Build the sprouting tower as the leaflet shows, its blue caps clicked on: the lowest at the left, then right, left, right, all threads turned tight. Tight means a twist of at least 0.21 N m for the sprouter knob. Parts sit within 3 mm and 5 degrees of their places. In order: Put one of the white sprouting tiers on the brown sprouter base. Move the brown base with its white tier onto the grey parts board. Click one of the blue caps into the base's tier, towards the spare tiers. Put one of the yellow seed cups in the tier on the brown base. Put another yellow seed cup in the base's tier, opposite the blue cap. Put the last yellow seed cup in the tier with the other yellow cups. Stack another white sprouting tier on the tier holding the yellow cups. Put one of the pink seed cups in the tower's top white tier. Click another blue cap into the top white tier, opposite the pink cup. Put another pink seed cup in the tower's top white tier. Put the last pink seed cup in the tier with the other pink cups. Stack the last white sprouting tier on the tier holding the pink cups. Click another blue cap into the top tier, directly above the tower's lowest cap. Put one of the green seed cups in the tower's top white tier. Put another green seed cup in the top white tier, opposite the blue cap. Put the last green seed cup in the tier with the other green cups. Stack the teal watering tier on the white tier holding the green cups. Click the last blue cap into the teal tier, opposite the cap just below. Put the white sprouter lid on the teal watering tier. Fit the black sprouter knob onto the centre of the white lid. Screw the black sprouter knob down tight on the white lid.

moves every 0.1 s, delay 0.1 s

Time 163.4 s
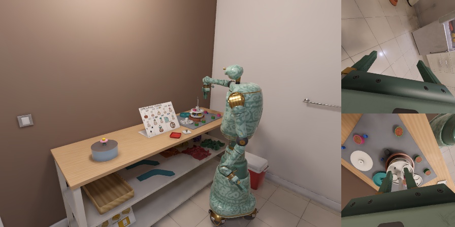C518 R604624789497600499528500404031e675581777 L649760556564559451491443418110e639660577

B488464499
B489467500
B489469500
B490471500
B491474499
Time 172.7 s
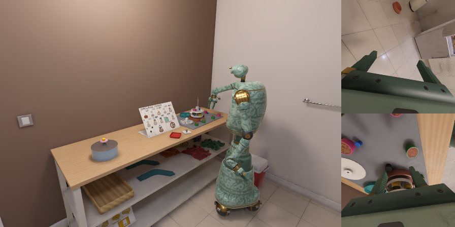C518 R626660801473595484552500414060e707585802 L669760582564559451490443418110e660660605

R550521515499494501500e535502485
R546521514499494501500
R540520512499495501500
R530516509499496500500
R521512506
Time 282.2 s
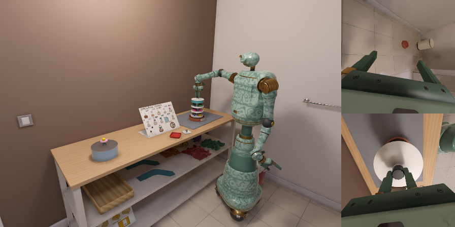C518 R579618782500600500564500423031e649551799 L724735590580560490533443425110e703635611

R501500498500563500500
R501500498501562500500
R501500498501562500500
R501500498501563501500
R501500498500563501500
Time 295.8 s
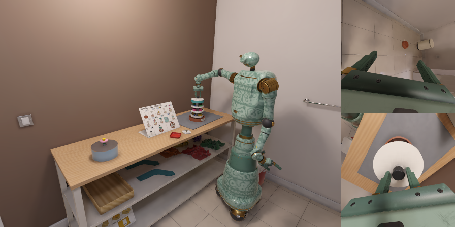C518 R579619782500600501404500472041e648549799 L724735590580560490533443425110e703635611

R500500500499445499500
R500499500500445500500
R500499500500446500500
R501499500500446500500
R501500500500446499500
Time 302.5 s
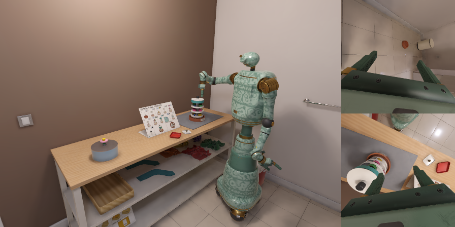C518 R584605735500600500477500403080e626573789 L724735590580560490533443425110e702635611

hold
hold
hold
hold
hold
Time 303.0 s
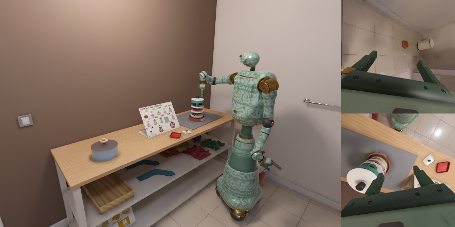C518 R584605735500600500477500403080e626573789 L724735590580560490533443425110e702635611

hold
hold
hold
hold
hold
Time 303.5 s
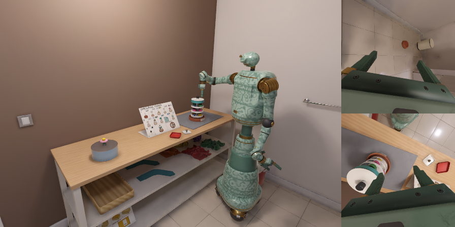C518 R584605735500600500477500403080e626573789 L724735590580560490533443425110e702635611

done
